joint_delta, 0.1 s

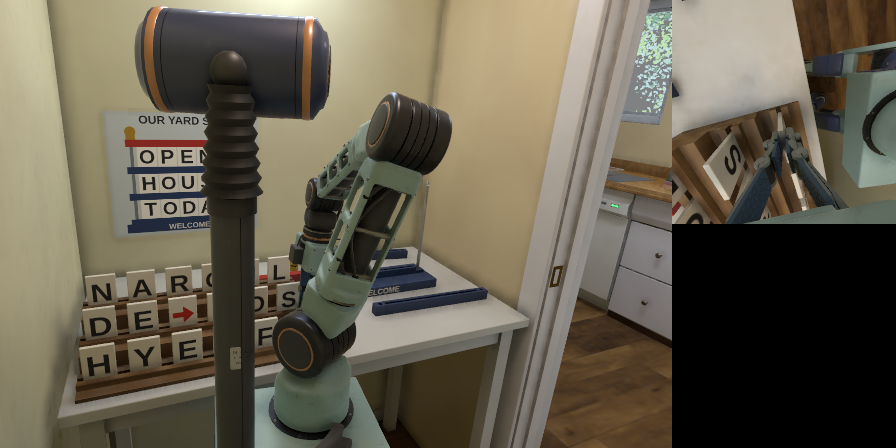R joints -41 -23 -46 140 -10 59 -96, 262 -28 81, -2 13 -99, -99 -14 1, 7. Torso joints 222. Base. Camera -584 154 572, 92 -27 -30, -26 -96 6

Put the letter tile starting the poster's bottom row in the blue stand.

R503493508494499513505493
